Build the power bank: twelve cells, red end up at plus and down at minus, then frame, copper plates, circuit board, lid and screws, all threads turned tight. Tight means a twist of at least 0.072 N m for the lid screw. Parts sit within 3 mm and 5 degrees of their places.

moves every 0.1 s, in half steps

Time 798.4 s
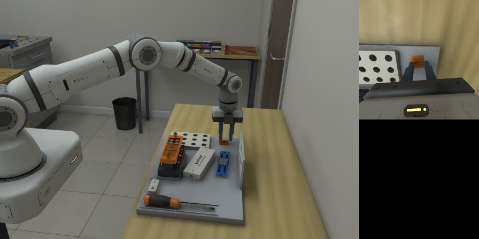C526 R545653524500600500600500497027e472558480

R494512500
R498514499
hold
hold
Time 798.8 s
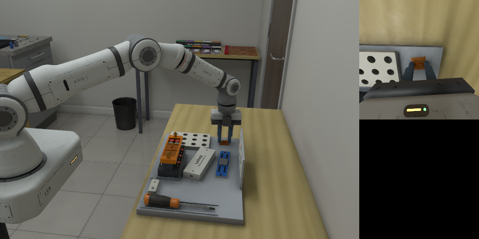C526 R544656524500600499600500497027e471559481

R498498499500500500482
hold
hold
hold
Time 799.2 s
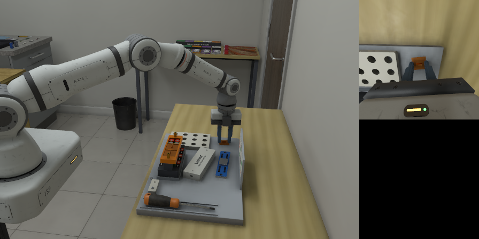C526 R544656524500600499600500497027e471559481

hold
hold
hold
hold
R500498500
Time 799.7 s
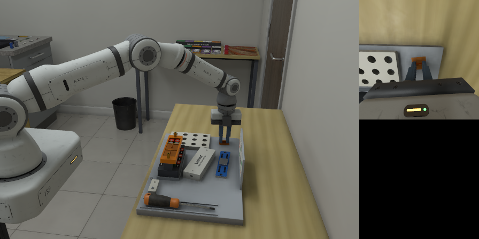C526 R544656524500600499600500497015e471559481

R498484499500496500500
R491470495500492500500
R477464486500482500500
R465466478500470500500
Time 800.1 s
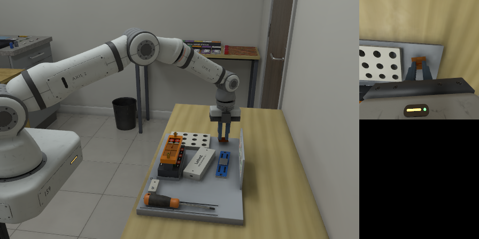C526 R542651523500600500600500504015e470552480

R459466472500462500500
R455466471499460502500
R453466470499462502500
R455468471499462502500
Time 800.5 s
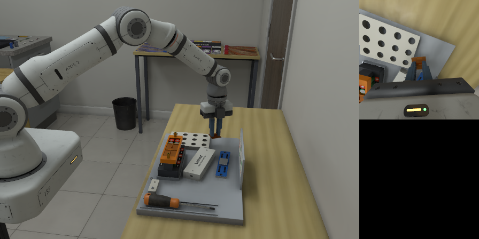C526 R532644517500600500595500531015e464537477

R455466471500462500500
R455466471500460500500
R455466471499460502500
R457468471499462502500
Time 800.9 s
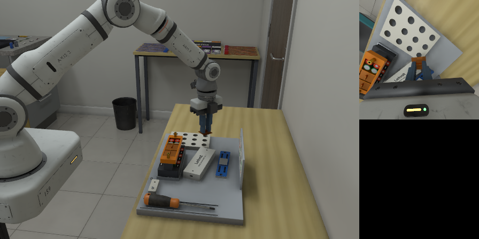C526 R523637511500600500582500557015e458525472

R457468471499462502500
R455468471499462502500
R455468471500462500500
R455468471500462500500
